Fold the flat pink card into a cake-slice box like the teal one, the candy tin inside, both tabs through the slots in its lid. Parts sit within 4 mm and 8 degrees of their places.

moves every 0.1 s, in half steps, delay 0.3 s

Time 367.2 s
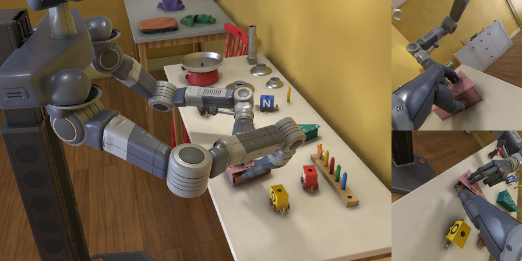C529 R536703519508598481461521590029t556604575i527645595m505650606r483645597l460623585e485640461 L519701557495584445508555583055t515488625i524418625m506419625r490460566l479461559e456677632

Rm500504495
Ri500496504
Ri500495506m500503496
Ri500496506m500504495
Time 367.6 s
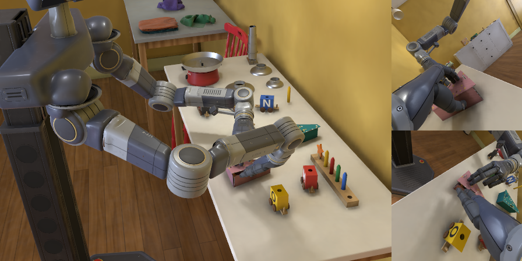C529 R536703520508598481461520590029t556604575i527646593m505650606r483645597l460623585e485640461 L519701557495584445508555583055t515488625i524418625m507419625r490460566l479461559e456677632

R496500502 Lm499499500
Rm500505494
Ri500495505m500505493
R497502500i500496505m500505492e503494503
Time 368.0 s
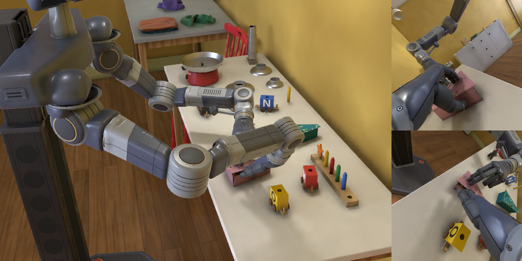C529 R535703520508598482461520590029t556604575i527645595m505649607r483645597l460623585e485640461 L519701557495584445508555583055t515488625i524418625m507419625r490460566l479461559e456677632

Ri500495506m500506492e505494504 Lm500501500
Ri500494507m500506491 Lt500499500
Ri500495506m500506490
Rm499507489 Lm501501500
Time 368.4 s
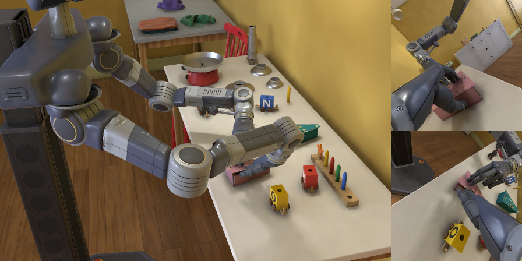C529 R535703520508598481461520590029t556604575i527645595m505650607r483645597l460623585e485639461 L519701557495584445508555583055t515488625i524418625m506418625r490460566l479461559e456677632

Ri500495506m499507488
Rm500505490
Rm500506490
Ri499494506
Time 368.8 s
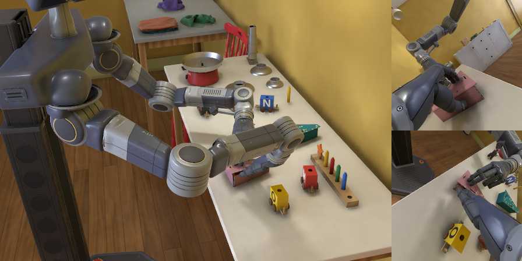C529 R535703520508598481461520590030t556604575i527645595m504651603r483645597l460623585e485639461 L519701557495584445508555583055t515488625i524418625m506419625r490460566l479461559e456678632

hold
R497500503i499493507m500507493 Lm499500500
Ri499491509 Lt499498499
R496500505m501507494 Lm499499500
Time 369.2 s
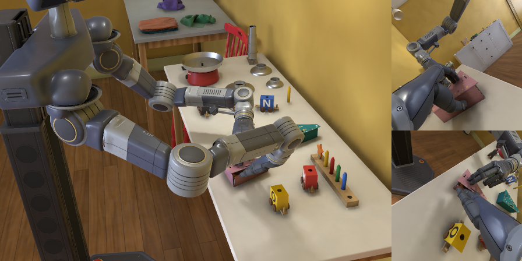C529 R535703520508598481461520590030t556604575i527646594m504652599r483645597l460623585e485639461 L519701557495583445508555583055t515488625i524418625m507419625r490460566l479461559e455678632

Ri500501499m501504496
Ri501505495 Lt499497500
R495496503i501506495 Lm500500501
Rm501503498 Lt498496500
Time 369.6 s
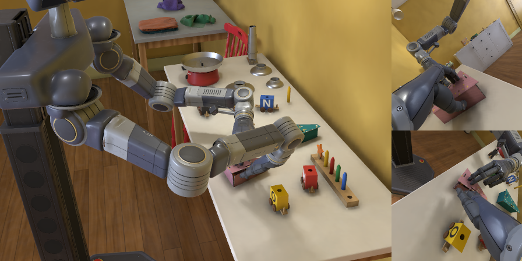C529 R535703520508598481461521590028t556604575i526637603m504656596r483645597l460623585e485639461 L519701557495584445508555583056t516489624i524418625m506419625r490460566l479461559e455678632

Ri500501499m502502498
Lt498496500
Ri500501499m501498503 Lt498496500
Ri500500499m500498502
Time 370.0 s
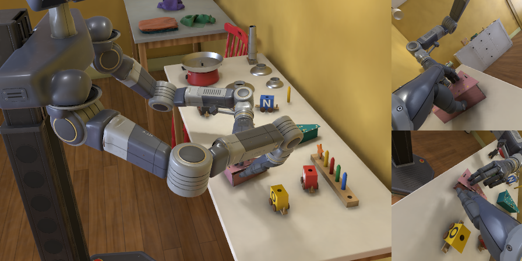C529 R535703520508598480461521590032t556604575i527644597m504658596r483645597l460623585e485639461 L519701557495584445508555583056t516489624i524418625m506418626r490460566l479461559e455678632

Rm500498502
Rm500499500 Lm500501499
Rm500501498
Lt499498501
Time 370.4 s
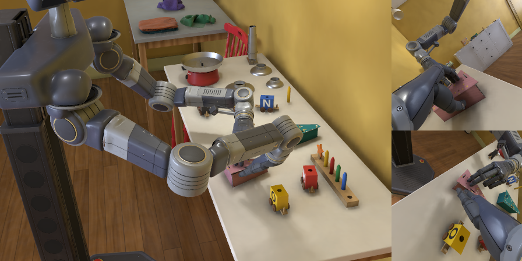C529 R535703520508598480461521589030t556604575i527644597m505655601r483645597l460623585e485639461 L519701557495584445508555583054t514487624i524418625m506418626r490460566l479461559e456678632

Rm499501499 Lm500501500
Rm499502498 Lt500498501
Rm499502499 Lt500498500
R498500499m499501499
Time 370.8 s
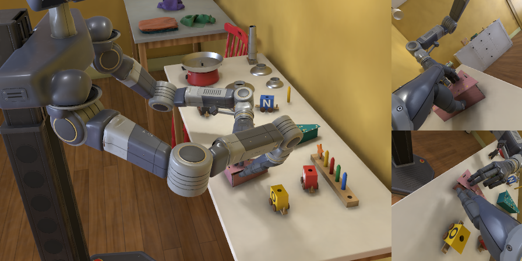C529 R535703520508598480461521589030t556604575i527643596m505653601r483645597l460623585e485639461 L519701557495584445508555583054t514487625i524418625m506418625r490460566l479461559e455678632

R500500497
Rm500502498
R500500497m500501499 Lt500500499m500499500
hold
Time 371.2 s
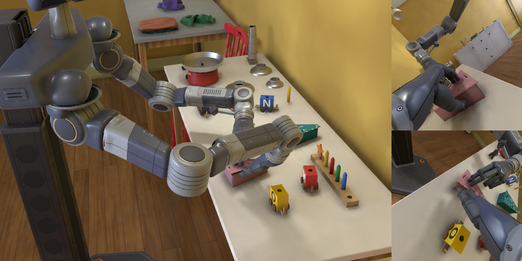C529 R535703520509598480461521589030t556604575i527643596m504655601r483645597l460623585e485639461 L519701557495584445508555583053t515486625i524418625m506419625r490460566l479461559e456678632

Rm500500499 Lt500501499
Rm500500499 Lt500501500
Rm500499500
Rm500499501
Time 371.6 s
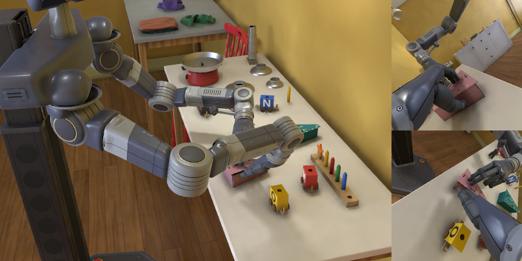C529 R535703520508598480461521589030t556604575i527643596m504655601r483645597l460623585e485639461 L519701557495584445508555583053t515486624i524418625m506419625r490460566l479461559e456678632

hold
Rm500499502 Lt501501500
hold
Rm500500501
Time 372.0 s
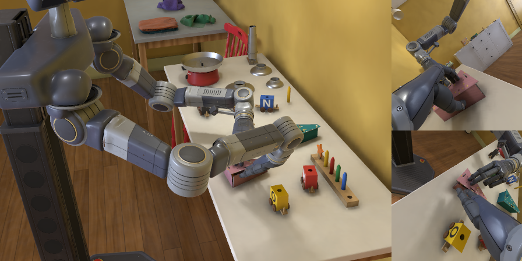C529 R535703520508598480461521589030t556604575i527643596m504654601r483645597l460623585e485639461 L519701557495584445508555583054t514487624i524418625m506418625r490460566l479461559e456678632

hold
Rm500501499
Rm500500499
L498500499
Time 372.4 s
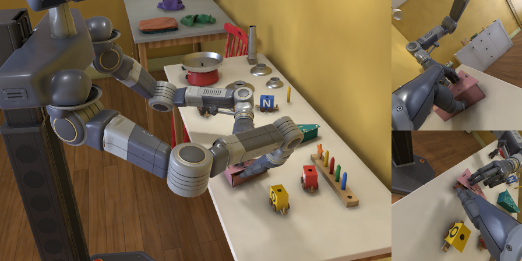C529 R535703520508598480461521589029t556604575i527643596m504653603r483645597l460623585e485639461 L519701557495584445508555583055t515488624i524418625m506418625r490460566l479461559e456678632

hold
Rm500501499 L498502499
L498506499
Rm500500501 Lt499499500m500501500
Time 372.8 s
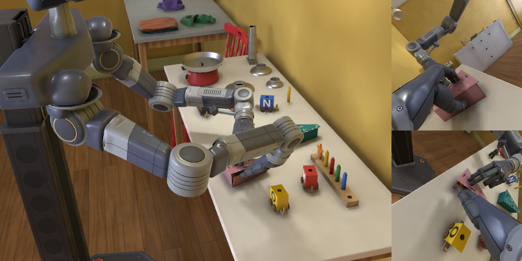C529 R535703520509598480461521589029t556604575i527643596m504652603r483645597l460623585e485639461 L519701557495584445508555583055t515488624i524418625m506418625r490460566l479461559e456678632

R499498502m500501500 L496504499
Rm500501499
Rm500500499
R497498500m500497503
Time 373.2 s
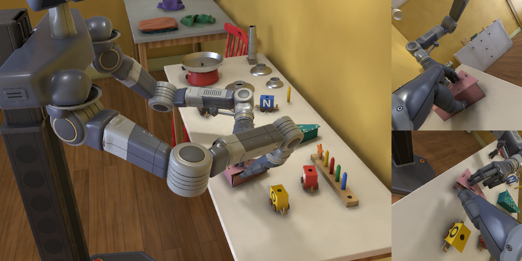C529 R535703520509598480461522589029t556604575i527643596m504653603r483645597l460623585e485639461 L519702557495583445508555583055t515488624i524418625m506418625r490460566l479461559e456678631

Rm500499500 Lm500502500
Ri500501500m500504495
Lt500499501
R500498497i500499501 Lm501503501
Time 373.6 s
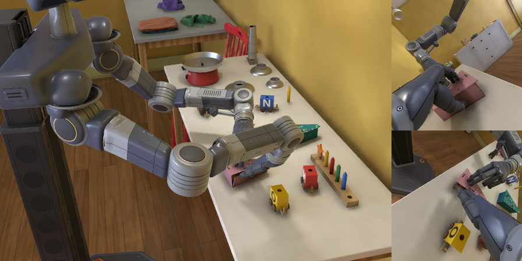C529 R535703520509598480461521589027t556604575i527643596m504649608r483645597l460623585e485639461 L519702557495583445508555583055t515488624i524418625m506418625r490460566l479461559e455678631

R502498494i500499500
R505496488m500499500 L498502499
R509490484i500501499 L498504499t500498499i500501500m500502499
R514480475m500499500 Lt501494499i500504500m499504499r500500498l500500499
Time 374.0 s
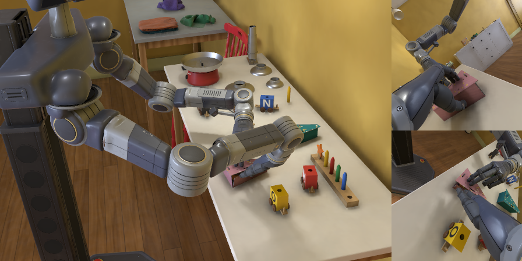C529 R536703519509598480461521589028t556604575i527642598m504651606r483645597l460623585e485639461 L519702557495583445508555583055t515488625i524418625m507418626r490460566l479461559e455678631

R516468472m500505493 L496506499r500500497l500500498
R518452470 L497506500t500493499i500504500m500505499l501500497
R516442472e504468498 L497506500i500503500m500505499r500500497
R517438475e507460501 L498506499t500497500r500500497l501499497
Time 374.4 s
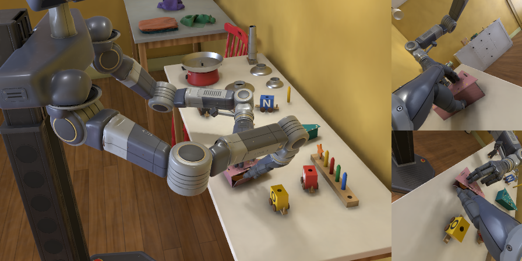C529 R538700515508598480461521589027t556604575i527644596m504647610r483645597l460623585e485638460 L519702557495583445508555583052t515486624i524420625m506418625r490460565l479461559e455678631

R514444478 Lt500500501i500501500m500503500l500499498e507496504
R509458484 L498504499m500502500r500499499
R505474491m500499500 L498506499t500501500l500500501
Rm500503496 Lr500500501
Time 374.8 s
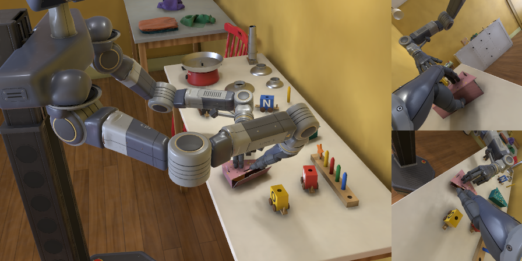C529 R542688509509598480461521589028t556604575i527644596m504650606r483645597l460623585e486631459 L519703557495583445508555583047t515483624i524422625m506420625r490460562l479461555e455678631

R498498499 Lt500501500r500500502l500500502
hold
Li500501500r500500502l500500502
hold
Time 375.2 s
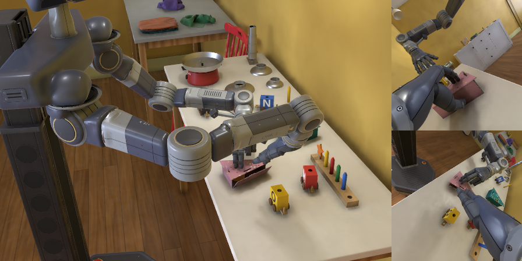C529 R544683508509598481461521589027t556604575i527644596m504649608r483645597l460623585e486628459 L519703557495583445508555583048t515484624i524422625m507420625r490459562l479460556e456678632

Li500500499
Li500500499
L498508499i500501500r500500501
L498510499i500500501m500502501
L497512497l500500501
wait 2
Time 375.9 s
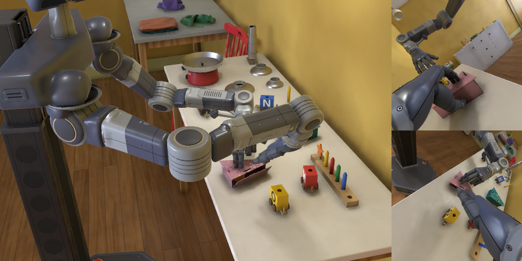C529 R544683507509598480461521589028t556604575i527644596m504650606r483645597l460623585e486628459 L519704557495583444508556583050t515485625i524421625m507419625r491459565l479460558e455678632

L497512497
L497514497
L497516497t500503500i500498500m500500501r500500501l500501501
L497518497
hold
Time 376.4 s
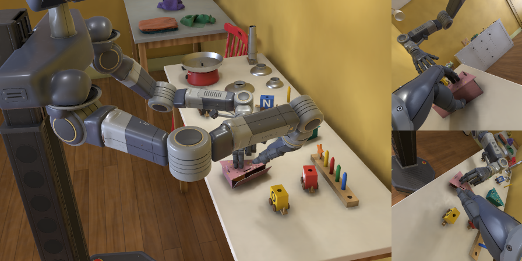C529 R544683508509598480461521589028t556604575i527644596m504650606r483645597l460623585e486628460 L519704557495583444508556582050t515485625i524421626m507419625r490459565l479460559e455678632

Li500499500m499502501
hold
Li500501500m499504501
hold
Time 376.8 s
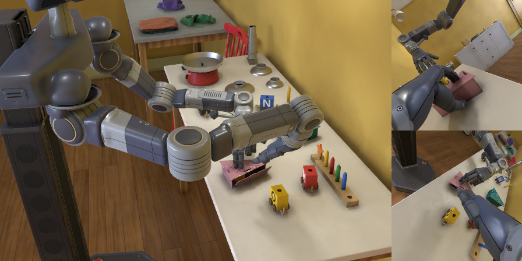C529 R544683508509598480461522589028t556604575i527644596m504650606r483645597l460623585e486628460 L519704558495582443508557582055t515487625i524418626m507416625r491459566l478461560e455678632

L497516495m499505501
L497518495
L497520495i500502499m499506501
hold
L497520495m499507501
Lm499508501
Li500503500
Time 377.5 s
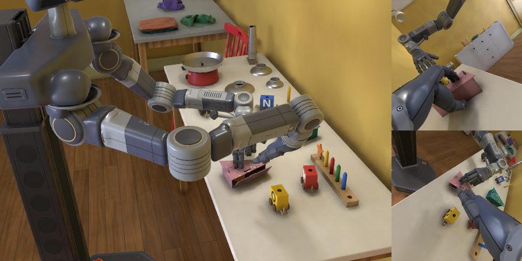C529 R543683508509598480461522589028t556604575i527644596m504650606r483645597l460623585e486628460 L519704557496582443508557582056t515488625i524417625m506416625r490459566l478461560e455678631

Lm499509501
Li500503501
R499508502502498501500 L497516495m500510501
R499522504503496503500 L497510495
R498538509506494502500 L497504495m500510501
R496550510506492502500 L495498496507498501500m500510500
R494560513506488502500 L491494495504494501500
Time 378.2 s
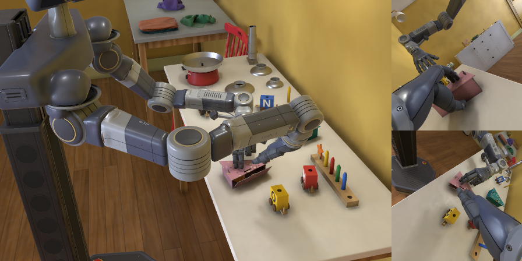C529 R543684508508598481460521589028t556604575i527644596m504650606r483645597l460623585e486629460 L519704557496582442508558581055t515488625i524418625m506416625r490459566l478461560e455678631

R494562516507488504500 L488490495502492501500i500499500
R493556518507490504500e508524528 L487490497499492502500m500504499
R490550518506492502500 L490492496497492500500m500498500
R488536516504494501500 L494496498496494499500i500499500m500494500
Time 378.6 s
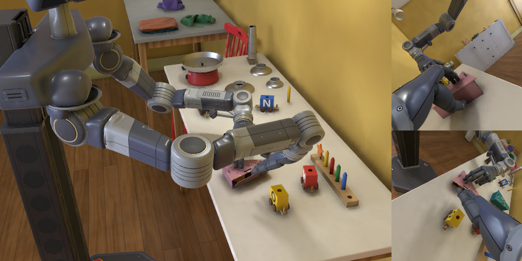C529 R543695510507599485454516587028t556604575i527644596m504650606r483645597l460623585e487635463 L519703556496583444506556583051t515488625i524420626m506422626r490459566l478461560e454679632

R488522516 L496500499496498499500m500493500
R491512513
R492506509
R493502505
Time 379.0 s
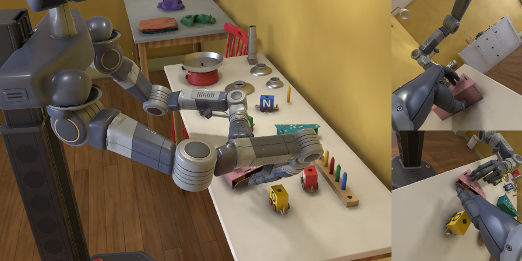C529 R541706515505599491448511585028t556604575i527644596m504650606r483645597l460623585e488641467 L517702556499581442501558581052t515488625i524419626m506422626r490459566l478461560e449682632

hold
hold
R500496494
R504494490
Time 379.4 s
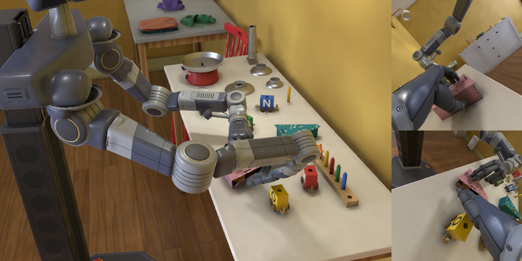C529 R540708516506599491448511585028t556604575i527644596m504650606r483645597l460623585e487642467 L517702556499581441501559581054t515488625i524419626m506419626r490459566l478461560e449682632

R500492482500504500500
R491490474500510500500
R473490467503520500500
R456492465503528500500
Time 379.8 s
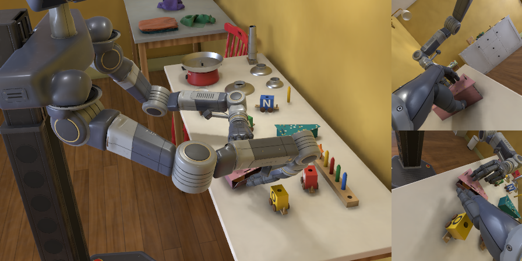C529 R541707515505599491448511585028t556604575i527644596m504650606r483645597l460623585e487642467 L517702556499581441501559581054t515488625i524419626m506419626r490459566l478461560e449682632

R446494464503532500500e443510419
R443494464503534500500
R442496466503536503500
R443498472503536503500
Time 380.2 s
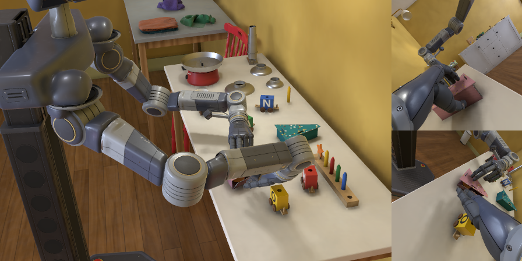C529 R534705508504600491463510593028t556604575i527644596m504650606r483645597l460623585e477644450 L517702556499581441501559581054t515488625i524419626m506419626r490459566l478461560e449682632

R443500480506534500500e427516447 L497496500502500501500
R441504489508534499500e426516454 L497494500504500501500
R440508496507534501500 L494492500507498498500
R442508500508532499500 L489490501508498499500
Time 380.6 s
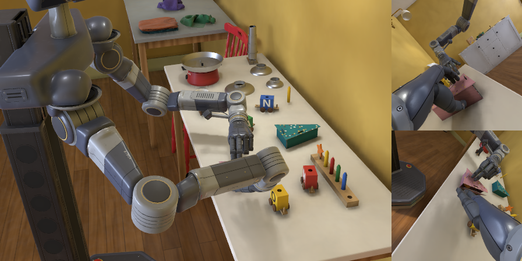C529 R523705501501600492487508599028t556604575i527644596m504650606r483645597l460623585e465646439 L517702556499581441501559581054t515488625i524419626m506419626r490459566l478461560e449682632

R441510502508532499500 L483490498508498499500
R441512504508534499500 L480492496508500499500
R444512507508534497500e421516487 L480494496508500499500
R450512512508532497500 L483496498507500501500
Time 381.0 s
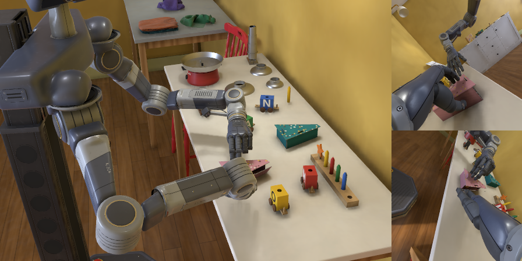C529 R511706500501600498513502599028t556604575i527644596m504650606r483645597l460623585e447651430 L516700556499584445500555584054t515488625i524419626m506419626r490459566l478461560e449681633

R456512523508530497500 L487500500504500501500e498496509
R463514531510528495500 L493502499
R469514536510528495500 L497504500
R472514539510528495500 L497504500
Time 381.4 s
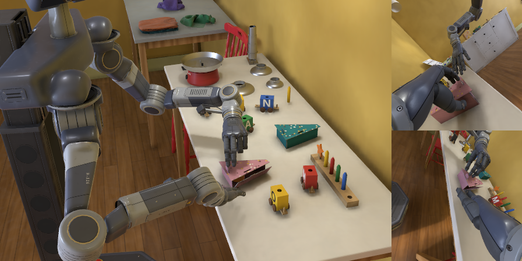C529 R499709502503600504538495593028t556604575i527644596m504650606r483645597l460623585e429655427 L512699555500587451500549587054t515488625i524419626m506419626r490459566l478461560e447682634

R476512537508524497500 L499504502
R484508531507518495500
R496506526503510497500
R506502521501504498500
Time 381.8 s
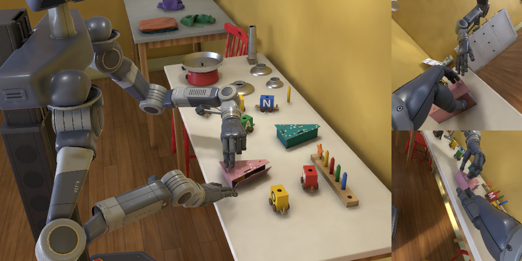C529 R492713509508599510557487581028t556604575i527644596m504650606r483645597l460623585e417662431 L511700555500587451500549587054t515488625i524419626m506419626r490459566l478461560e447681635

R510500516
R510500513
R506500511
R505500507
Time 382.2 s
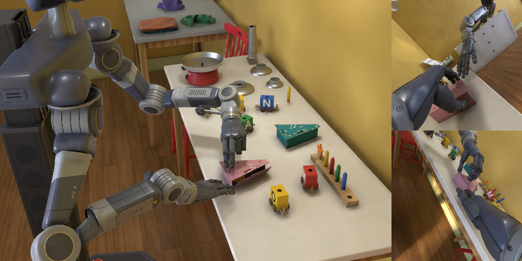C529 R491714516511599513564483575028t556604575i527644596m504650606r483645597l460623585e413669436 L511700555499587451500549587054t515488625i524418626m506419626r490459566l478461560e447681635

Li499502500
hold
hold
R499498502 Li500502499
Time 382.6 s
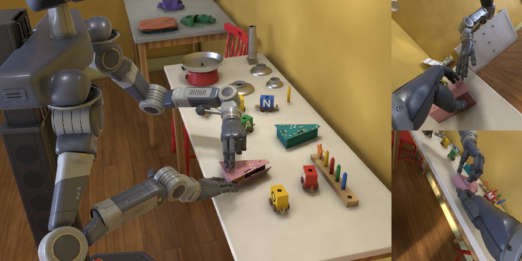C529 R493714518511599513564483575028t556604575i527644596m504650606r483645597l460623585e416671437 L511700555499587451500549587054t515488625i524418626m506419626r490459566l478461560e447681635

R499496502
R499492502
R499490502 Li500502500
R499488504
R497488503
R499488502
